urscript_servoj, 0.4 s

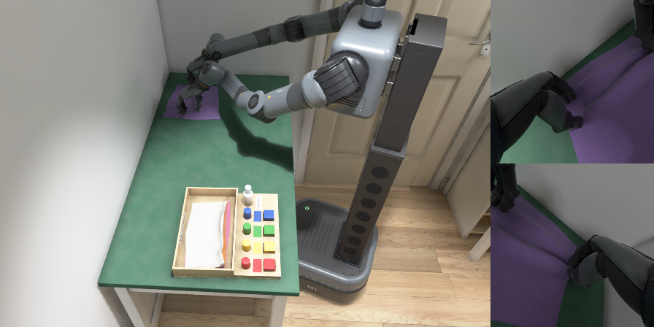R joints 59 24 -61 40 66 -36 3, 764 -166 29, -1 0 -100, 93 37 -1, 0, tips 17 46 121, 25 58 124, 6 57 124, -13 53 121. L joints 49 2 -49 47 2 -68 77, 696 12 31, 0 1 -100, -93 -37 -1, 38, tips 17 -19 124, 26 -74 125, 6 -75 125, -15 -75 121. Torso joints 709. Base. Camera -38 1127 1051, 27 -64 -72, -92 -40 0
servoj([1.0246, 0.4265, -1.0664, 0.6965, 1.1551, -0.6306, 0.0596]) # right
rq_move(255) # right
set_thumb([0.017, 0.046, 0.121]) # right
set_index([0.025, 0.058, 0.124]) # right
set_middle([0.006, 0.057, 0.124]) # right
set_ring([-0.013, 0.053, 0.121]) # right
servoj([0.8564, 0.0325, -0.8581, 0.8222, 0.0391, -1.1849, 1.3494]) # left
rq_move(153) # left
set_thumb([0.017, -0.019, 0.124]) # left
set_index([0.026, -0.074, 0.125]) # left
set_middle([0.006, -0.075, 0.125]) # left
set_ring([-0.015, -0.075, 0.121]) # left
set_torso([0.709])
set_base([0.000, 0.000, 0.0000])

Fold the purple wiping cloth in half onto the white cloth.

servoj([1.0251, 0.4253, -1.0664, 0.6943, 1.1560, -0.6301, 0.0584]) # right
set_thumb([0.021, 0.070, 0.107]) # right
set_index([0.023, 0.040, 0.117]) # right
set_middle([0.006, 0.047, 0.119]) # right
servoj([0.8487, 0.0232, -0.8641, 0.8117, 0.0323, -1.1786, 1.3623]) # left
rq_move(141) # left
set_thumb([0.017, -0.017, 0.124]) # left
set_index([0.026, -0.075, 0.125]) # left
set_middle([0.006, -0.077, 0.125]) # left
set_ring([-0.015, -0.077, 0.121]) # left
set_base([0.000, 0.000, -0.0004])
